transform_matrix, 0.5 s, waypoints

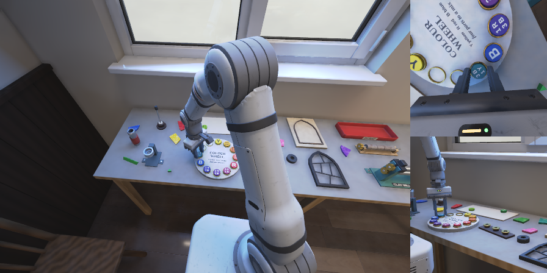R 440 253 795, -6 -12 -99, -87 49 -1, 33. Camera 0 161 1442, 64 9 -76, 14 -99 0
matrix: -0.489 -0.870 -0.058 0.440 -0.863 0.492 -0.116 0.253 0.130 -0.007 -0.992 0.795; gripper: 0.033

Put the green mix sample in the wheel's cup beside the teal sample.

matrix: -0.485 -0.872 -0.058 0.440 -0.865 0.489 -0.117 0.252 0.130 -0.007 -0.991 0.804; gripper: 0.041
